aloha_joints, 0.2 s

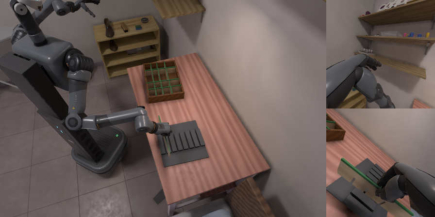R joints -50 13 62 114 58 -59 -12, 41 -689 159, 3 -5 -100, 68 -73 6, 0, tips 16 39 123, 24 55 125, 6 54 124, -13 41 58. L joints 33 62 -11 125 -130 49 -100, 556 65 498, 40 -74 -54, -90 -21 -38, 96, tips 17 13 122, 29 -106 123, 6 -107 125, -18 -107 121. Torso joints 739. Base. Camera -440 -927 1187, 51 26 -82, 43 -90 -2
[0.571, 1.085, -0.186, 2.188, -2.265, 0.852, -1.749, 1.00, 0.017, 0.013, 0.122, 0.029, -0.106, 0.123, 0.006, -0.107, 0.125, -0.018, -0.107, 0.121, -0.878, 0.219, 1.091, 1.994, 1.004, -1.028, -0.207, 0.00, 0.016, 0.039, 0.123, 0.024, 0.055, 0.125, 0.006, 0.054, 0.124, -0.013, 0.041, 0.058, 0.739, 0.000, 0.000, 0.000]

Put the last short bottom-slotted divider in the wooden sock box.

[0.573, 1.085, -0.186, 2.187, -2.263, 0.852, -1.750, 1.00, 0.017, 0.013, 0.122, 0.029, -0.106, 0.124, 0.006, -0.107, 0.125, -0.018, -0.107, 0.121, -0.863, 0.224, 1.076, 2.057, 1.032, -1.071, -0.245, 0.00, 0.021, 0.070, 0.108, 0.022, 0.037, 0.117, 0.006, 0.042, 0.117, -0.013, 0.042, 0.056, 0.738, 0.000, 0.000, 0.000]
